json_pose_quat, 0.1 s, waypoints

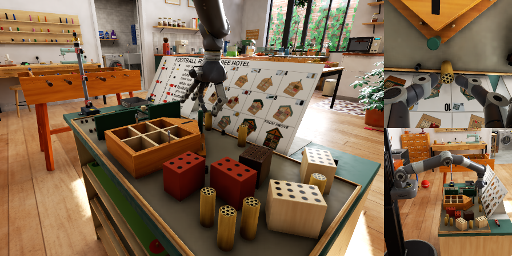R 766 142 96, 0 4 -100, 9 100 4, 28, tips 0 -29 175, 30 122 159, 0 23 177, -30 122 159. Camera 186 -328 309, 67 65 -36, 69 -72 0
{"arm": {"position": [0.766, 0.142, 0.096], "rotation": [0.000, 0.045, 0.999, 0.020], "gripper": 0.028, "thumb": [0.000, -0.029, 0.175], "index": [0.030, 0.122, 0.159], "middle": [0.000, 0.023, 0.177], "ring": [-0.030, 0.122, 0.159]}}

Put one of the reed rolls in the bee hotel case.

{"arm": {"position": [0.766, 0.141, 0.086], "rotation": [0.001, 0.045, 0.999, 0.021], "gripper": 0.029, "thumb": [0.000, -0.026, 0.176], "index": [0.030, 0.125, 0.157], "middle": [0.000, 0.024, 0.178], "ring": [-0.030, 0.125, 0.157]}}
